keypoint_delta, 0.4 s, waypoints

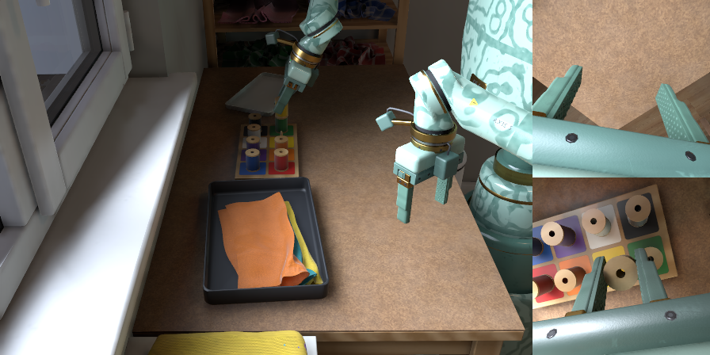R 15 612 1257, -44 90 3, 7 0 100, 29. L 248 588 811, 1 100 0, 82 0 57, 80. Base. Camera 715, -1 54 84, 100 3 0

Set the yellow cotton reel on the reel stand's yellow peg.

R498503480502500500498500491 L500500500 B500500500
